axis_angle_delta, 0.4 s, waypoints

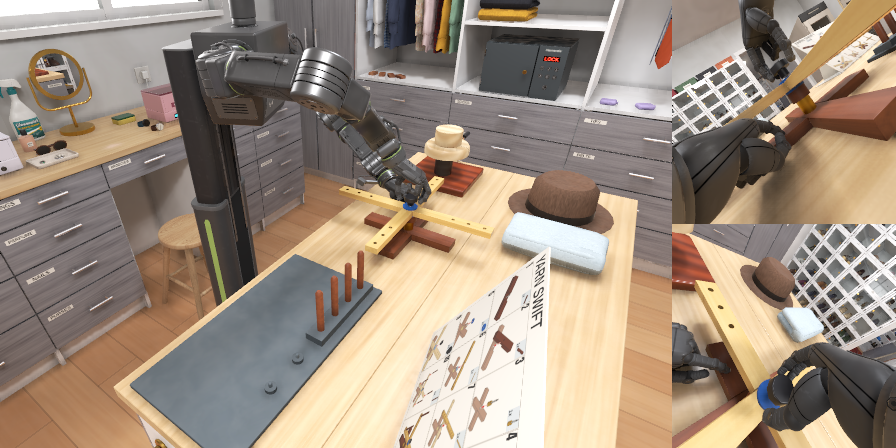R 516 -135 116, -2 -1 -100, 100 0 -2, 43, tips 13 11 104, 20 67 105, 5 67 105, -8 34 52, -18 33 48. L 506 -29 -2, 29 -41 -86, -68 54 -49, 0, tips 28 -66 79, 24 -92 102, 4 -33 54, -8 -32 49, -18 -32 46. Base. Camera 499 -1090 629, -16 83 -54, 98 18 -1

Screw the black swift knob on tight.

right position: 0.2 -0.1 0.2; rotation: 0.02 -0.02 1.00 43.8; gripper: 4.3; thumb: 0.0 -0.1 0.0; index: 0.0 0.0 0.0; middle: 0.1 0.0 0.0; ring: 0.0 -0.1 0.4; little: 0.0 0.0 0.2
left position: 0.0 0.1 -0.5; rotation: 0.68 0.68 0.26 1.2; thumb: 0.0 0.0 0.0; index: -0.3 1.4 0.4; middle: 0.0 0.0 0.0; ring: 0.0 0.0 0.0; little: 0.0 0.0 0.0
base: 0.0 0.0 0.0
